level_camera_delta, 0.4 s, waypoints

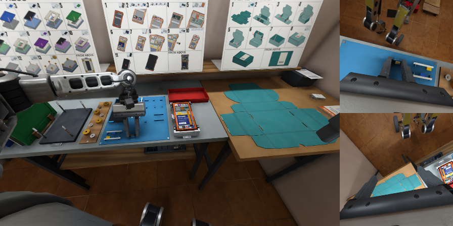R 317 161 98, 0 100 0, -97 0 26, 110. L -147 391 277, 3 86 -52, -99 -3 -11, 26. Base. Head 15 45. Camera 407, 0 71 71, 100 0 0

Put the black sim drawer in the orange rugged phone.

R500500500 L501491496521502504496 B500500500
